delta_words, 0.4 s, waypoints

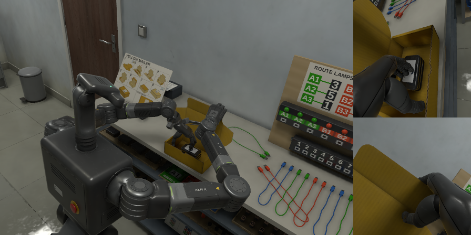R 235 721 1147, 29 67 68, 27 -74 61, 43, tips 15 18 124, 21 76 125, 4 76 125, -12 74 122, -27 75 110. L 87 887 1107, -12 99 1, -99 -12 6, 71, tips 15 -4 124, 21 -90 126, 3 -90 125, -13 -90 122, -28 -92 108. Base. Camera 1805, 4 54 84, 100 -7 0

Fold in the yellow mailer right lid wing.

R down 1 near 6 tipaway 18 cw 1 tipright 7 close 14t500507500i499494500m500497500r500496500l500496500 L left 2 down 7 away 1 tipleft 1 open 1t500500500i500500500m501499501r500501500 B500500500
